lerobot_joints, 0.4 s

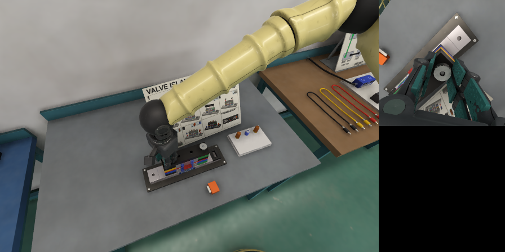R joints 120 40 48 107 -73 -63 -27, 724 -196 989, 1 1 -100, 99 -14 1, 32. Torso joints 686. Base. Camera 527 -21 1544, 30 -49 -82, -85 -53 2
{"j1.pos": 120.3, "j2.pos": 39.6, "j3.pos": 47.6, "j4.pos": 107.3, "j5.pos": -72.8, "j6.pos": -63.1, "j7.pos": -27.0, "grip.pos": 28, "t1.pos": 686.0, "forward.pos": 0.0, "left.pos": 0.0, "turn_left.pos": 0.0}

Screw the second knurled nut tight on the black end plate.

{"j1.pos": 117.5, "j2.pos": 41.5, "j3.pos": 51.9, "j4.pos": 107.2, "j5.pos": -75.1, "j6.pos": -66.1, "j7.pos": -74.8, "grip.pos": 28, "t1.pos": 685.5, "forward.pos": 0.0, "left.pos": 0.0, "turn_left.pos": 0.0}
